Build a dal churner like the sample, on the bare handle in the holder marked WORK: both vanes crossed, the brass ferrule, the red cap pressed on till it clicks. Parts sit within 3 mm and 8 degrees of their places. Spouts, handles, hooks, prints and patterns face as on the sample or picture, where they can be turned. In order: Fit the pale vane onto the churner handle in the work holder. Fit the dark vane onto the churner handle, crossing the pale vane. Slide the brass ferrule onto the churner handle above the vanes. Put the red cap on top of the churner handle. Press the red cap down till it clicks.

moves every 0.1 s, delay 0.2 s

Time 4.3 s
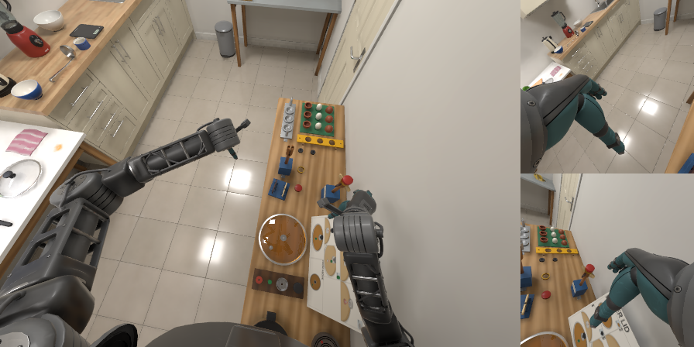C567 R566638287503599514580490559096t515488623i521606624m504606625r487607622e578643197 L462647345513599501575491434096t515512623i521394624m504394625r487393622e395602284

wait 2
Ri501500500r500489501
Ri502500500m501500500r500458494
Rm502500500r502436467
Rm502500500r503448447
Ri501500500r502477457
Rr501496478
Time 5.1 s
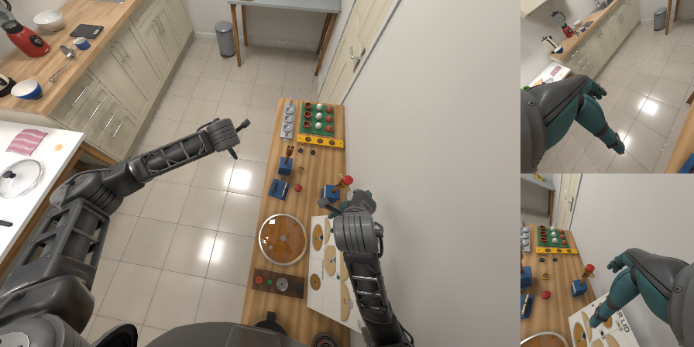C567 R566638287503599514580490559096t515488623i523605624m505606625r488551604e578643197 L462647345513599501575491434096t515512623i521394624m504394625r487393622e395602284

Rr500499493
Rr500500495
Rr500501496 B499500504
B495500513
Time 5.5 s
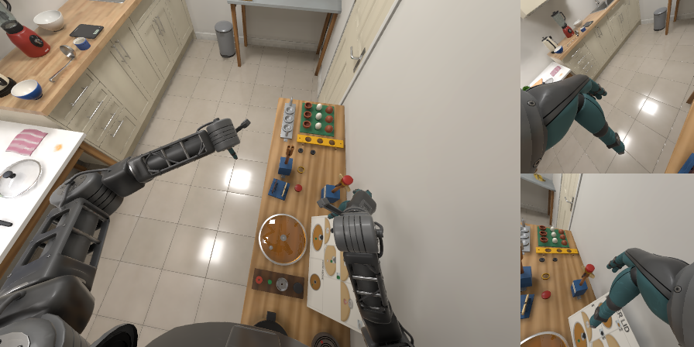C567 R566638287503599514580490559096t515488623i524605624m506606625r490539569e578643197 L462647345513599501575491434096t515512623i521394624m504394625r487393622e395602284

B490500527
B485500541
B480501553
B476502563
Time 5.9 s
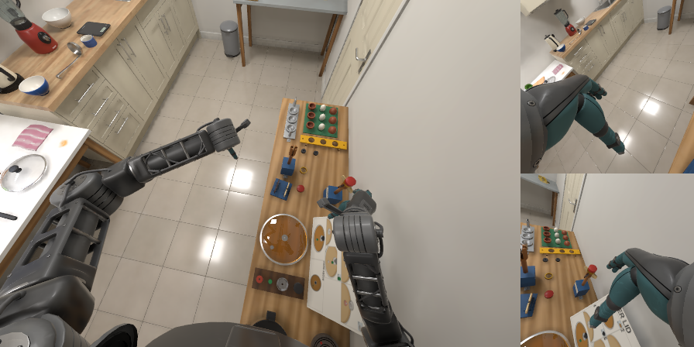C566 R567643287502599514579490560096t515488623i524605624m506606625r490540566e580647197 L462651343513599501576491436096t515512623i521394624m504394625r487393622e395606278

B473503571
B471504576
B471506578
B471508579
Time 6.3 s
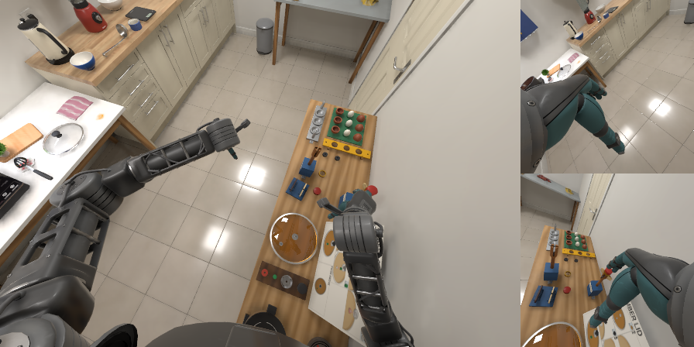C566 R562639283502599514577490564096t515488623i524605624m506606625r490540566e579643195 L454647335513599502579491439096t515512623i521394624m504394625r487393622e389602265

B473509577
B475510571
B479510563
B482510554
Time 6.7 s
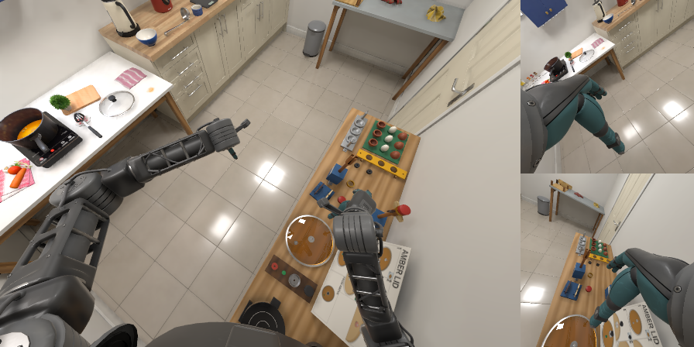C566 R563639286502599513577490563096t515488623i524605624m506606625r490540566e579644198 L455648338513599502579491439096t515512623i521394624m504394625r487393622e390603269

B487508543
B491506529
B495503515
hold
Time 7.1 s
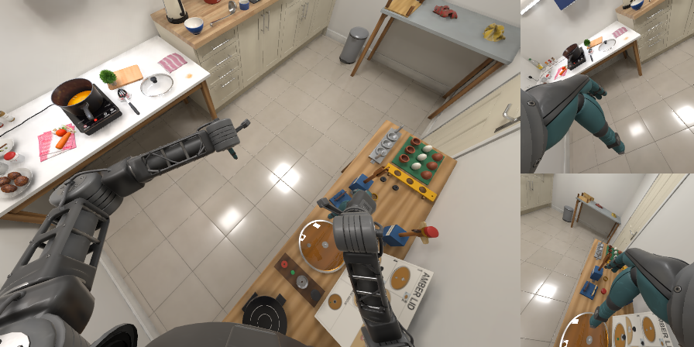C566 R566639284502599513578490561096t515488623i524605624m506606625r490540566e581643195 L460647339513599501577491437096t515512623i521394624m504394625r487393622e394602274

hold
hold
hold
hold
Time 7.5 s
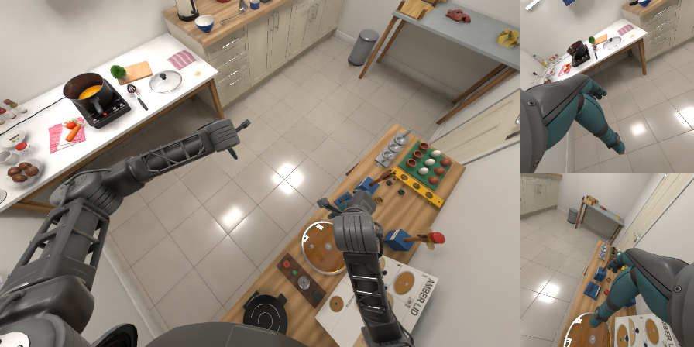C567 R568640284502599514580490560096t515488623i524605624m506606625r490540566e580645193 L463649341513599501576491435096t515512623i521394624m504394625r487393622e397604278

R503504501502503500500t500506501i500491501m500493500
R507509501504507500500t500512501i500485501m500488500
R512515502506512500500t500513501i500486501m500488500
R516518503508515500500t500513500i500489500m500488500
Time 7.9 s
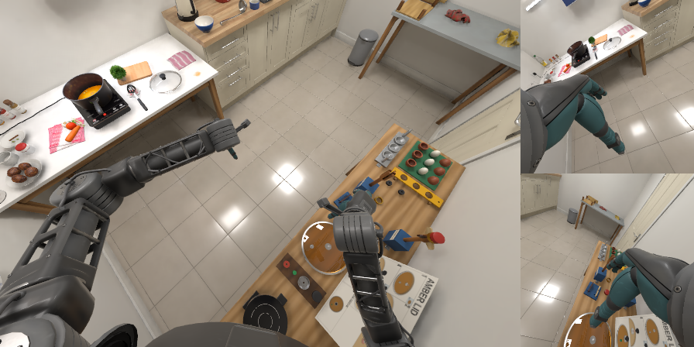C567 R568641284503599515581489557095t515491624i524600625m506603625r490540566e580645191 L462649340513599501576491435096t515512623i521394624m504394625r487393622e397604278

R517521504509517500500t500512500i500489500m500488500
R518522504509518500500t500513500i500490500m500488500
R517522504509518499500t500513500i500489500m500488500
R517522504509518499500t500511500i500488500m500488500e491501494
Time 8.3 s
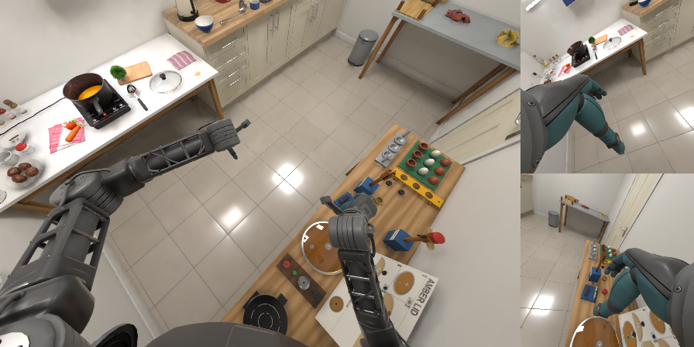C567 R575649285507597525591484537063t515507624i524584626m506587625r490540566e576645185 L462649340513599501576491435096t515512623i521394624m504394625r487393622e397604278

R518522504509518500500t500510500i500488500m500488500e491502497
R518522505509518500500t500509500i500494500m500488500e489502499
R517522504509518500500t500509500i500494500m500495500e487503501
R517522504509518499500t500503500m500495500e489502504
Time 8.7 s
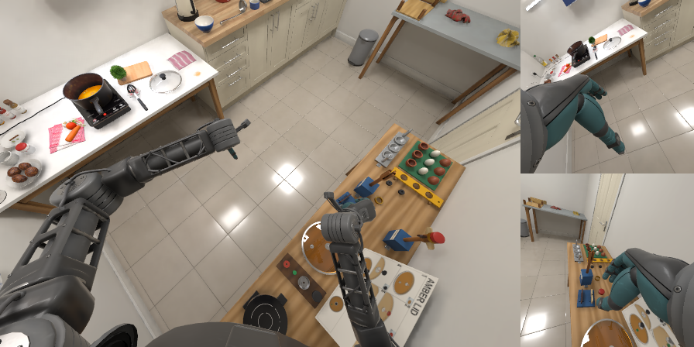C567 R588657287516593534598481508035t515521624i524569626m506572625r490540566e575645184 L469648343513599501574491434096t515512623i521394624m504394625r487393622e402603282

R517523504509518499500t500503500e500501508
R517522505509518500500t500503499i500497499m500496499e503501511
R518522505509518500500t500500499i500500499m500499500e497502512
R517522504509518500500t500501500e498502513
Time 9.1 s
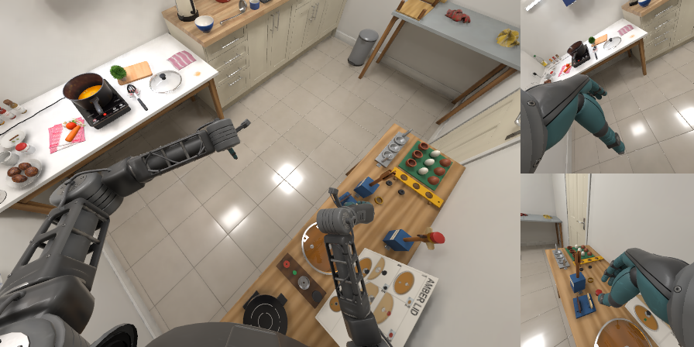C567 R590668289525588541596480482024t515527624i524565626m506565625r490540566e570647186 L462649340513599501576491435096t515512623i521394624m504394625r487393622e397604278

R516522505509518500500i500501500m500501500e503501516
R518522505509518499500e499501517
R518522505509518500500e491502517
R516523505509518500500e488502518
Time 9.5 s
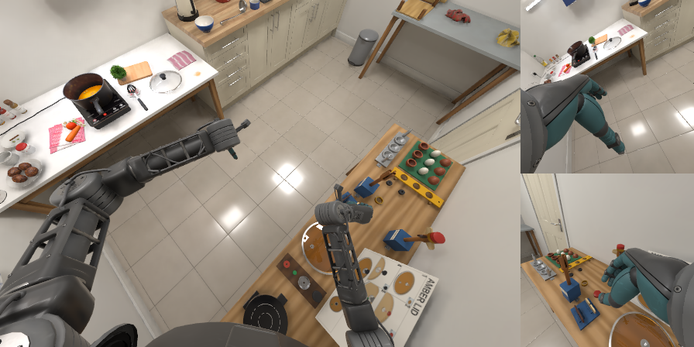C567 R598676291537582544588484456022t515528624i524565625m506565625r490540566e570647193 L462649340513599501576491435096t515512623i521394624m504394625r487393622e397604278

R517522506509517500500
R517521506509517500500
R517521505509517500500
R516520505508516500500
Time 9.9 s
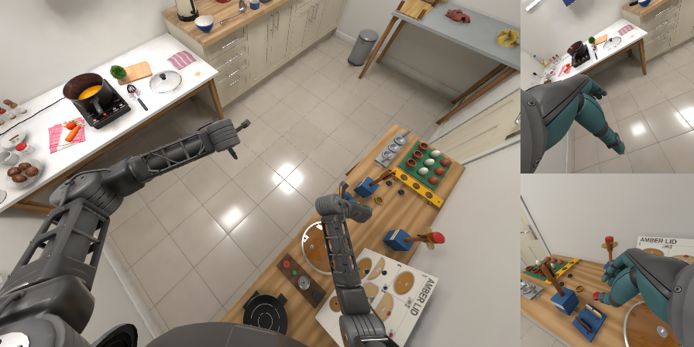C567 R611685293549576543573491432022t515528624i524565625m506565625r490540566e569647201 L469648343513599501574491434096t515512623i521394624m504394625r487393622e402603282

R513516504506513500500
R509511503504510500500
R505506501502505500500
hold
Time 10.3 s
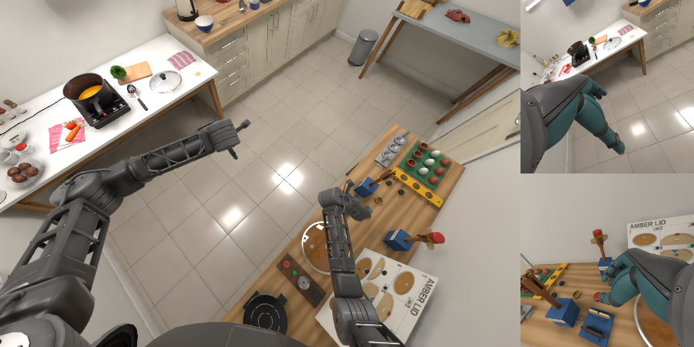C567 R612693295557571540559499419022t515528624i524565625m506565625r490540566e562647209 L462649340513599501576491435096t515512623i521394624m504394625r487393622e397604278

hold
hold
hold
R500501500 L500501500
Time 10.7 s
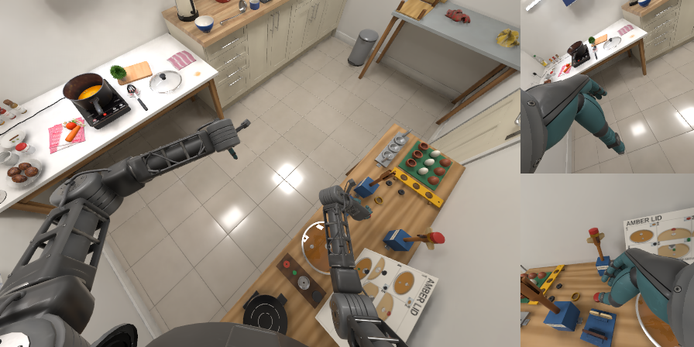C567 R618693294559571539555500416022t515528624i524565625m506565625r490540566e566646209 L469648343513599501574491434096t515512623i521394624m504394625r487393622e402603282

R500506500e501506500 L500506500e500506500
R500512500e501513500 L500513500e500513500
R500519500e501520500 L500519499e500520500
R500523500e500522500 L500523500e500523500
R500528500e500523501 L500528500e500525499
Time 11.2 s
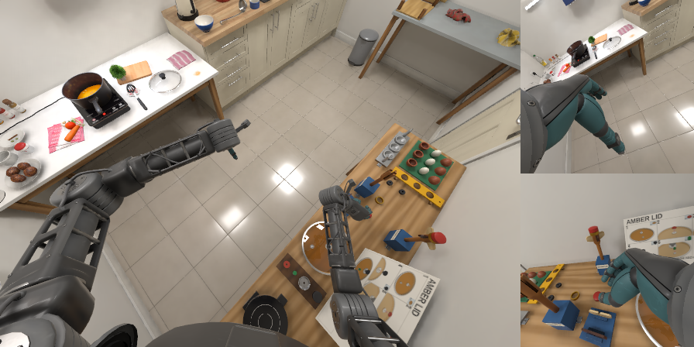C567 R612696295558571540557500418022t515528624i524565625m506565625r490540566e563650209 L462651340513599501576491435096t515512623i521394624m504394625r487393622e397607278

R500526500e500522501 L500527500e500524499
R499523500e500522500 L500523500e500522500
R500521500e500522500 L500520501e500521500
R500522500e500522500 L500521500e500521500
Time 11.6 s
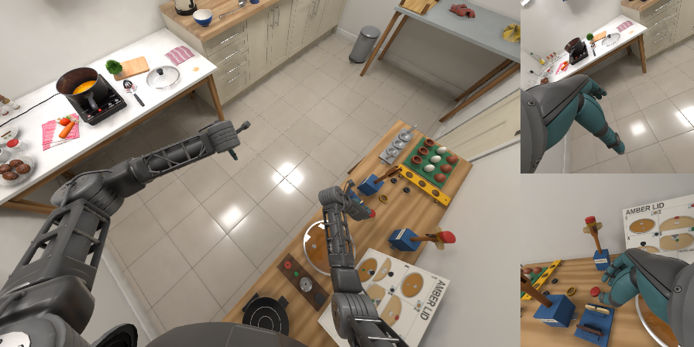C567 R619697292559571539555500417022t515528624i524565625m506565625r490540566e568649207 L470652339513599501575491434096t515512623i521394624m504394625r487393622e403607278

R500522500e500522500 L500522500e500522500
R500521500e500522500 L500521500e500522500
R500521500e500522500 L500520500e500522500
R500521500e500522500 L501521500e500522500
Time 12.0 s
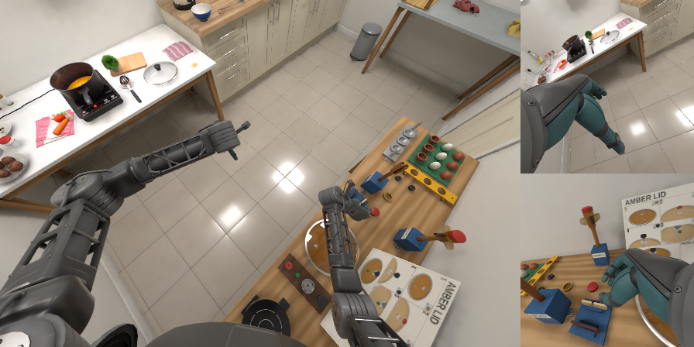C567 R612700296559571539555500417022t515528624i524565625m506565625r490540566e561652211 L463655343513599501575491434096t515512623i521394624m504394625r487393622e396610282

R500522500e500522500 L500522500e500522500
R500522500e500522500 L500523500e500522500
R500522500e500522500 L500522500e500522500
R500519500e500522499 L500519500e500521501
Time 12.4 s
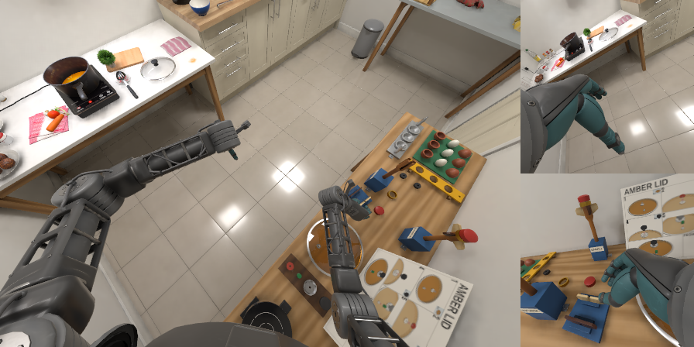C566 R612698295559571539556500417022t515528624i524565625m506565625r490540566e561650209 L462653341513599501575491434096t515512623i521394624m504394625r487393622e396608279

R500513500e500520499 L500513500e499517501
R500506500e500512499 L500506500e499509501
hold
hold
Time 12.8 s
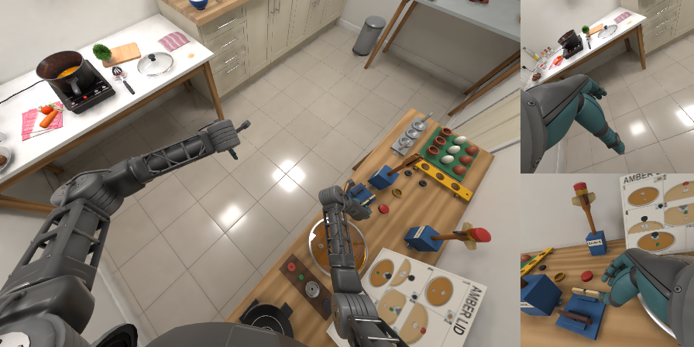C567 R613694292559571538555500416022t515528624i524565625m506565625r490540566e561648207 L464649340513599501574491433096t515512623i521394624m504394625r487393622e397604280

hold
hold
R504507502
R509513505501500500500t500503500i500497500m500497500
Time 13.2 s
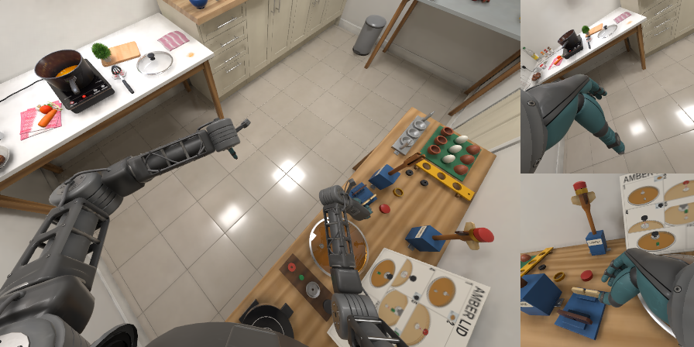C566 R611698295558571539556500417022t515528624i524565625m506565625r490540566e561652209 L461653341513599501575491435096t515512623i521394624m504394625r487393622e395608279

R514518507t500504499i500499500m500499500
R516520507t500503500i500497500m500497500
R514518506500501499500t500504499i500499500
R510513505t500502500i500497500m500496500
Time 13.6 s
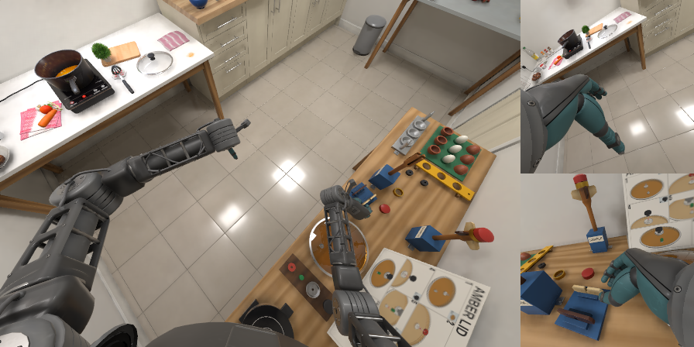C566 R615704297558571540556500417017t515531624i524563625m506563625r490540566e563651213 L462653341513599501575491435096t515512623i521394624m504394625r487393622e395608279

R506507505500500500500t500503500i500496500m500496500
R504505503t500502501m500496500
Rt500502500i500496500m500495500
Rt500503500i500496500m500495500
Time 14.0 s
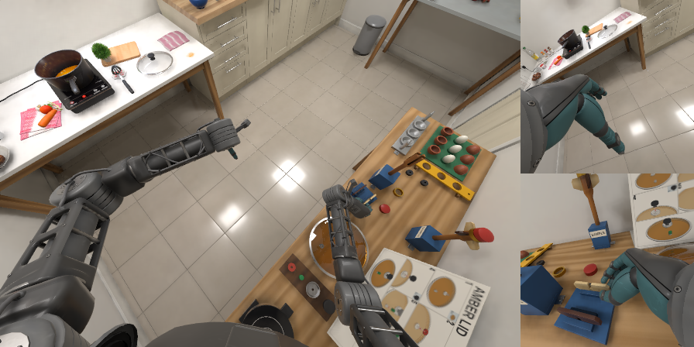C566 R619709299559570540556500417011t515534624i524560625m506559625r490540566e564650217 L462653341513599501575491435096t515512623i521394624m504394625r487393622e395608279

Rt500504500i500496500m500501500
Ri500496500
Rt499499500m500502500
Rt500504498i499498499m500496499
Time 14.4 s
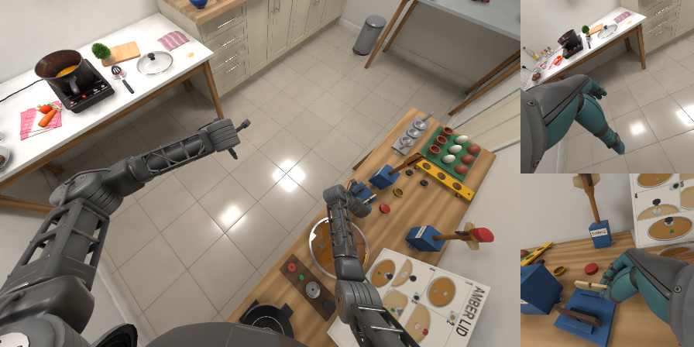C566 R619709300559570540556500417005t516537624i524556625m506557625r490540566e564650217 L462653341513599501575491435096t515512623i521394624m504394625r487393622e395608279

Rt501510496i499496498m500492498r500500497
R500498500t502515495i499495498m500491497
R500494500i499494498m500494498r500500497
R500485500t501513496r500500497
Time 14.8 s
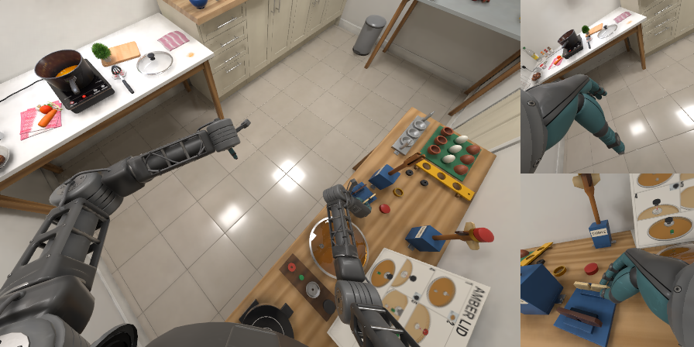C566 R619709300559570540556500417002t515538624i524555625m506555625r490540564e564650217 L462653341513599501575491435096t515512623i521394624m504394625r487393622e395608279

R500477499i498493497m499494497
R500466499500498500500r500500497
R500457499500497500500t501512496r500501497e506502487
R500449499500497500500e508501488
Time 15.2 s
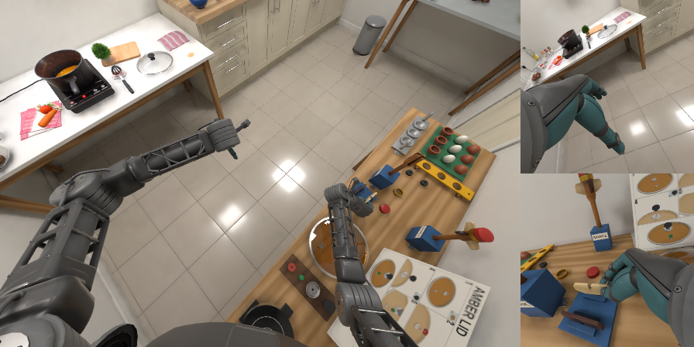C566 R619702300559570540556500417002t516539624i524555625m506555625r490540561e564651214 L462653341513599501575491435096t515512623i521394624m504394625r487393622e395608279

R500445500500497500500r500501497e508501491
R501443500500497500500e508500495
R502444500500497499500e509499499
R505444504500496499500i499494498r500501499e511497506
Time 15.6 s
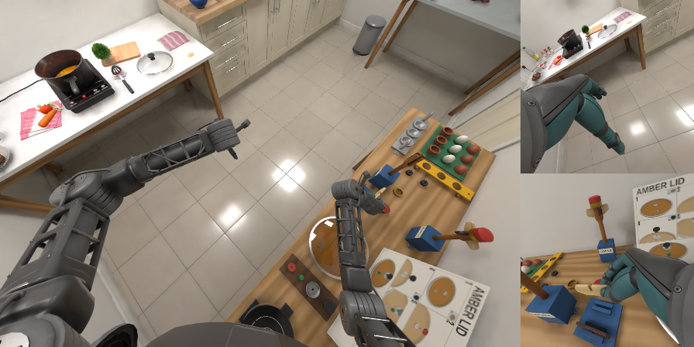C567 R623675302556571543560501420002t516538624i523555625m506555625r490542558e571646213 L465648343513599501575491435096t515512623i521394624m504394625r487393622e399603282

R509446510500496499500e513495513
R515449518500495500500e516491521
R521454524500495500500e518489526 L500500501
R526462528500495500500e518487529
